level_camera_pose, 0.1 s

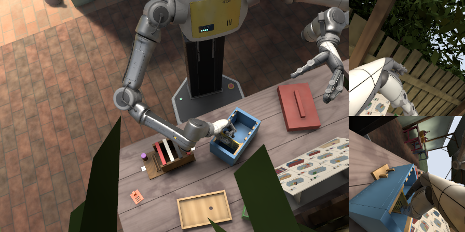R 116 1289 498, 51 78 -37, 59 0 81, 8, tips 16 33 134, 17 68 135, 7 47 77, -11 44 69. L 327 811 478, -74 30 -60, -59 13 79, 104, tips 9 10 133, 25 -112 135, 6 -113 135, -11 -113 131. Base. Camera 1405, -10 90 43, 99 11 0
R529822374551578463559500581008t500500500i500500500m500500500r500500500 L582703369426530440441513579104t500500500i500500500m500500500r500500500 B500500500

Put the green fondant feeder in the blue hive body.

Rt500499500m500500503r500499502 L582703369426531440441513579104
